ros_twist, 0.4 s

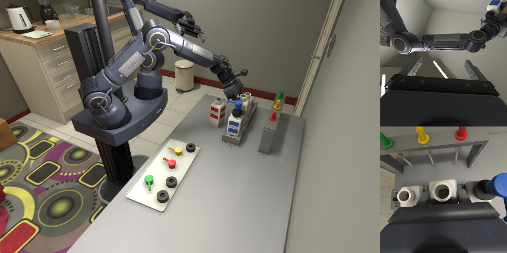R 593 159 140, 62 1 -79, 1 -100 0, 58. L 293 208 405, 57 -82 -7, 74 55 -38, 110. Base. Camera 766 -763 722, -35 71 -62, 90 44 0

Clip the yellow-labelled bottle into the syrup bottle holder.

right_twist: {linear: {x: 0.001, y: 0.001, z: -0.006}, angular: {x: 0.00, y: 0.00, z: 0.00}}
right_gripper: {position: 0.048}
left_twist: {linear: {x: 0.000, y: 0.000, z: 0.000}, angular: {x: 0.00, y: 0.00, z: 0.00}}
left_gripper: {position: 0.110}
cmd_vel: {linear: {x: 0.000, y: 0.000}, angular: {z: 0.000}}
